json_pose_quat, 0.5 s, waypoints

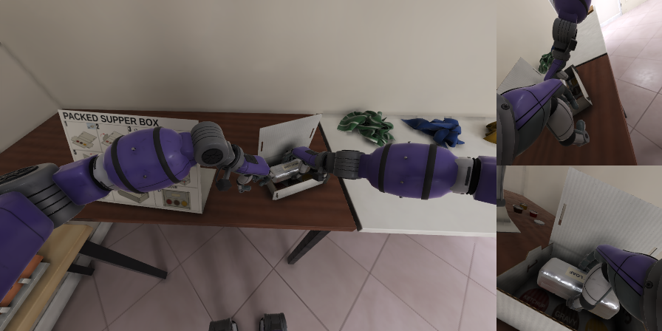R 536 -196 840, 16 27 -95, 92 30 24, 52, tips 15 11 124, 21 78 126, 4 77 125, -12 78 121. L 424 -49 903, -1 3 -100, -30 95 3, 15, tips 17 -26 106, 17 -68 108, 6 -44 74, -10 -40 66. Base. Head -5 50. Camera 156 -7 1328, 64 -6 -77, -9 -100 0
{"right": {"position": [0.536, -0.196, 0.840], "rotation": [0.014, -0.570, -0.805, -0.161], "gripper": 0.052, "thumb": [0.015, 0.011, 0.124], "index": [0.021, 0.078, 0.126], "middle": [0.004, 0.077, 0.125], "ring": [-0.012, 0.078, 0.121]}, "left": {"position": [0.424, -0.049, 0.903], "rotation": [0.003, 0.151, -0.988, -0.015], "gripper": 0.015, "thumb": [0.017, -0.026, 0.106], "index": [0.017, -0.068, 0.108], "middle": [0.006, -0.044, 0.074], "ring": [-0.010, -0.040, 0.066]}, "base": [0.000, 0.000, 0.000], "head": [-0.088, 0.872]}

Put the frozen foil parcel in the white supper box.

{"right": {"position": [0.537, -0.196, 0.833], "rotation": [0.012, -0.571, -0.805, -0.161], "gripper": 0.036, "thumb": [0.016, 0.027, 0.123], "index": [0.021, 0.070, 0.125], "middle": [0.004, 0.072, 0.124], "ring": [-0.012, 0.077, 0.121]}, "left": {"ring": [-0.010, -0.041, 0.066]}}
